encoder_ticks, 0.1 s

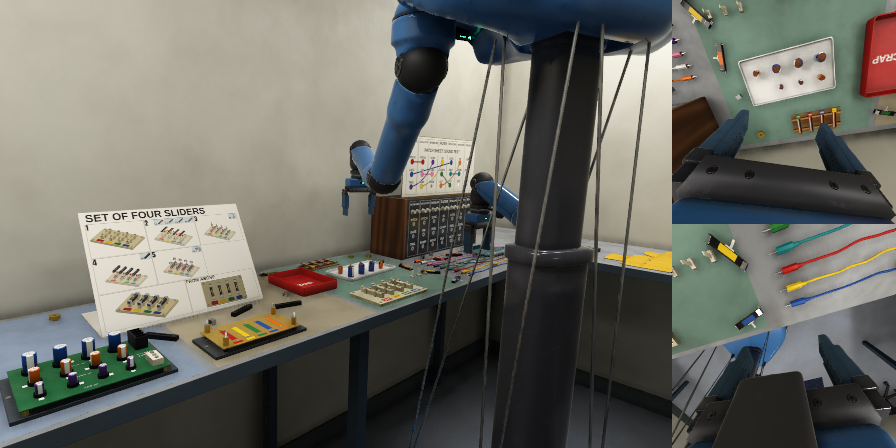R joints 4 -9 121 0 -112 -19, 368 -240 114, 0 -1 -100, 24 -97 1, 94. L joints -12 39 73 0 -112 12, 631 93 217, 0 0 -100, 0 100 0, 94. Torso joints 801. Base. Camera -761 765 408, 91 -38 -15, -38 -92 2
2099,1945,3429,2044,772,1835,94,1906,2489,2880,2048,774,2190,94,801,0,0,2048

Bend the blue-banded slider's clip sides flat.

2007,1938,3394,2048,815,1764,54,1906,2491,2877,2048,776,2190,94,802,0,0,2048
